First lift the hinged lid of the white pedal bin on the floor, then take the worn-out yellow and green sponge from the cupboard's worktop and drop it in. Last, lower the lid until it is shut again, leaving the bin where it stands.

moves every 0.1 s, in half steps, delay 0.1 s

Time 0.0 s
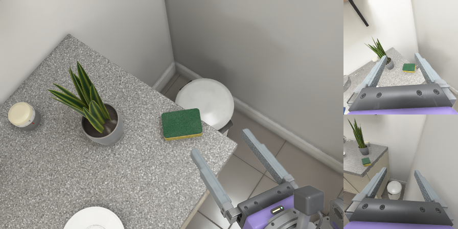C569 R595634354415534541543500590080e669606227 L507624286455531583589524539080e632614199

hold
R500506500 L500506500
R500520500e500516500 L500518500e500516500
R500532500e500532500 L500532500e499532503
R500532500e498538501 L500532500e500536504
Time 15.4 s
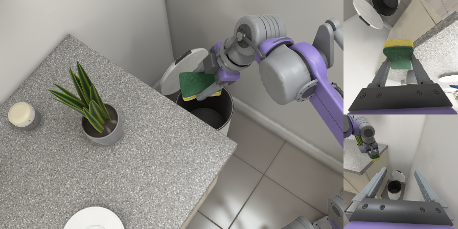C569 R595640354415534541543500590080e669612227 L500683340455589504515512402052e572624244

L519588566515496493500
L513596555515498493500
L509602544513498494500
L505604539513498494500
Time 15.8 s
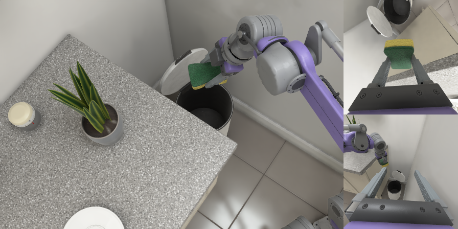C569 R595640354415534541543500590080e669612227 L504701355459590512518521404052e570630253

L503604536513496494500
L501606532513496494500
L502606529512498493500
L502606529512498493500
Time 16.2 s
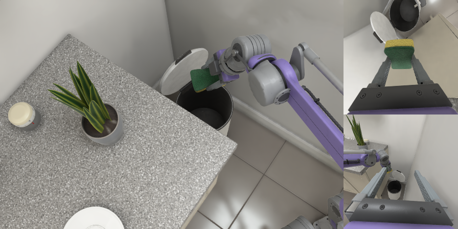C569 R595640354415534541543500590080e669612227 L505724363462590519521529407052e567637259

L501606528513498494500
L501608528513498494500
L500608526510498494500
L500606526510498494500
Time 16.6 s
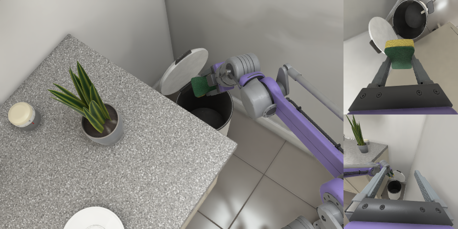C569 R595640354415534541543500590080e669612227 L506747369466590527524536410052e564647266

L500606526511498495500
L499608524513498494500
L500608523512498493500
L499608522512498493500
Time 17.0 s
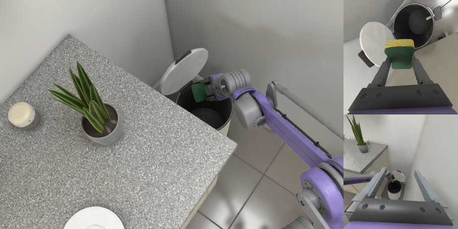C569 R595640354415534541543500590080e669612227 L505770375469589534527543414052e560661273

L499608522513498494500
L498606520513496494500
L500602519513496494500
L501594516513498494528
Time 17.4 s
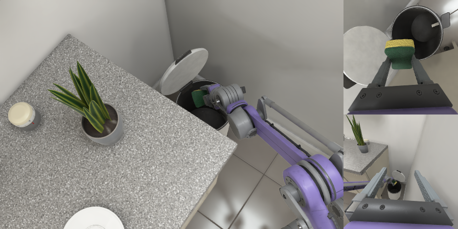C569 R595640354415534541543500590080e669612227 L505793379472586542531549419052e557680278

L501574509511498495500
L500552504507498496500
L501526502503500498500
L501508502
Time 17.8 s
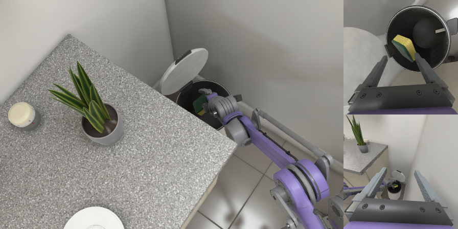C569 R595640354415534541543500590080e669612227 L505810382474584548535554423080e556696280

hold
L500500500
hold
hold
